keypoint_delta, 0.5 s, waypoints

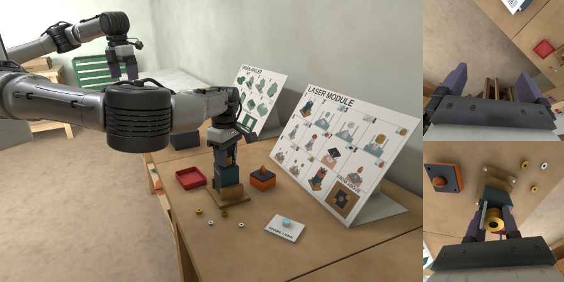R 19 369 707, 0 100 0, -63 0 -77, 34. L -324 165 999, 0 100 0, 77 0 -63, 94. Base. Camera 495, -2 40 91, 100 6 0

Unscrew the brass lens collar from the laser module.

R500501500454499502545499499 L500500500 B500500501
